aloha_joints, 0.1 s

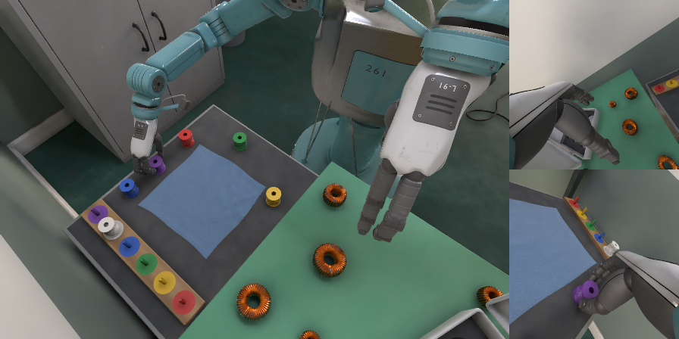R joints -4 46 30 105 57 -62 -10, 455 -514 642, 0 0 -100, 100 1 0, 36, tips 15 20 125, 21 70 125, 4 72 126. L joints 120 1 -58 84 58 -115 68, 567 -25 1040, 0 0 -100, -100 0 0, 96, tips 15 12 123, 21 -106 124, 4 -106 125. Torso joints 114. Base. Camera 775 -92 1358, -47 -20 -86, -35 93 -2
[2.091, 0.018, -1.009, 1.473, 1.005, -2.010, 1.194, 1.00, 0.015, 0.012, 0.123, 0.021, -0.106, 0.124, 0.004, -0.106, 0.125, -0.078, 0.802, 0.515, 1.832, 0.996, -1.079, -0.174, 0.38, 0.015, 0.020, 0.125, 0.021, 0.070, 0.125, 0.004, 0.072, 0.126, 0.114, 0.000, 0.000, 0.000]

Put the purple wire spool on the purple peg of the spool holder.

[2.091, 0.017, -1.009, 1.472, 1.005, -2.009, 1.194, 1.00, 0.015, 0.012, 0.123, 0.021, -0.106, 0.124, 0.004, -0.106, 0.125, -0.075, 0.795, 0.504, 1.820, 0.990, -1.065, -0.183, 0.31, 0.015, 0.022, 0.125, 0.021, 0.067, 0.125, 0.004, 0.066, 0.126, 0.114, 0.000, 0.000, 0.000]
